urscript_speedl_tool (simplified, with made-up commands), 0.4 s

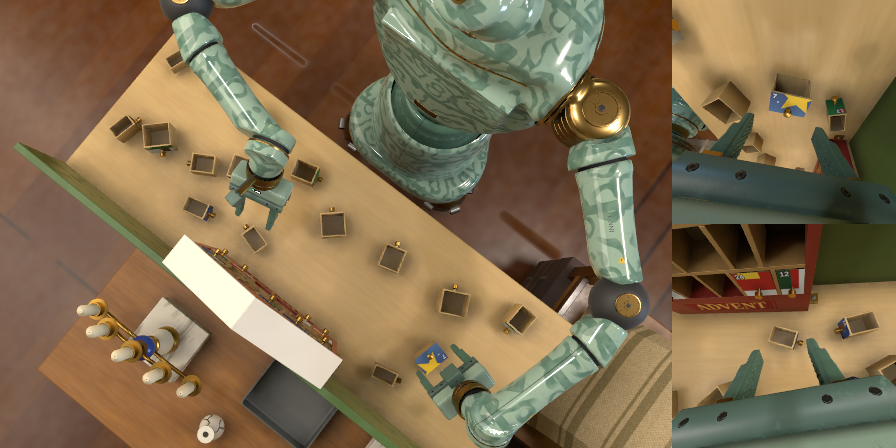R -170 1217 136, -24 83 -51, -90 0 43, 58. L 202 1229 -160, -27 90 34, -79 0 -61, 76. Base. Camera 1335, 0 100 10, 100 0 0

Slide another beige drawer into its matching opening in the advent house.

right: speedl(in_tool([-0.175, 0.121, -0.108, 0.59, -0.01, -0.90]), a=5)
right: rq_move(106)
left: speedl(in_tool([0.030, 0.008, 0.025, -0.03, -0.73, -0.02]), a=5)
left: rq_move(78)
set_base([0.000, 0.000, 0.000])
